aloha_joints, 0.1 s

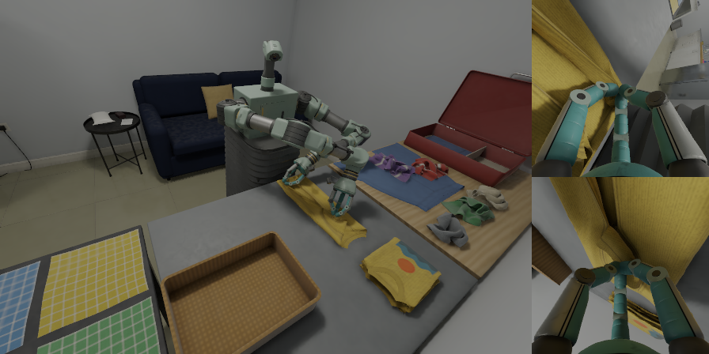R joints 98 -15 -120 57 -129 111 158, 592 11 836, 29 -52 -81, 59 76 -28, 0, tips 0 -6 147, 6 1 144, -9 6 146. L joints 69 40 -95 134 -131 36 -1, 319 -46 830, -1 -85 -53, -1 -53 85, 0, tips 0 6 147, 9 -6 146, -5 -2 146. Torso joints 266. Base. Camera 946 -623 1492, -64 47 -61, 54 84 8
[1.198, 0.706, -1.660, 2.347, -2.292, 0.620, -0.015, 0.00, 0.000, 0.006, 0.147, 0.009, -0.006, 0.146, -0.005, -0.002, 0.146, 1.704, -0.266, -2.097, 0.991, -2.260, 1.938, 2.749, 0.00, 0.000, -0.006, 0.147, 0.006, 0.001, 0.144, -0.009, 0.006, 0.146, 0.266, 0.000, 0.000, 0.000]

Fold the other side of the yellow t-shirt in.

[1.198, 0.706, -1.661, 2.347, -2.291, 0.620, -0.015, 0.00, 0.000, 0.020, 0.145, 0.016, -0.009, 0.144, -0.014, -0.008, 0.144, 1.706, -0.265, -2.096, 0.995, -2.260, 1.940, 2.751, 0.00, 0.000, -0.017, 0.144, 0.015, 0.009, 0.144, -0.015, 0.009, 0.143, 0.266, 0.000, 0.000, 0.000]
